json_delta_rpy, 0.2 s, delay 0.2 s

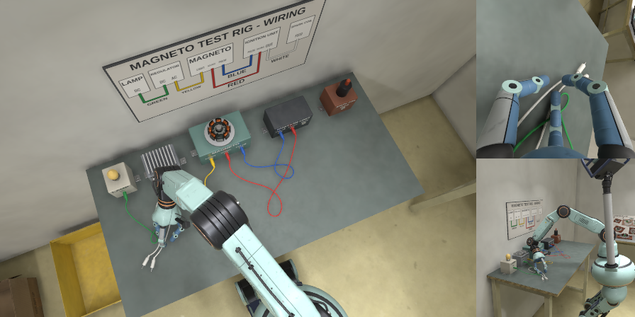R 358 302 841, -60 37 -71, 16 92 34, 24, tips 0 -20 146, 18 10 147, -18 10 147. Base. Camera 179 115 2003, 29 -13 -95, -38 -93 1

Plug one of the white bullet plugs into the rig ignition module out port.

{"arm": {"position": {"x": -10.1, "y": 10.1, "z": -0.5}, "grip": 0.20}}
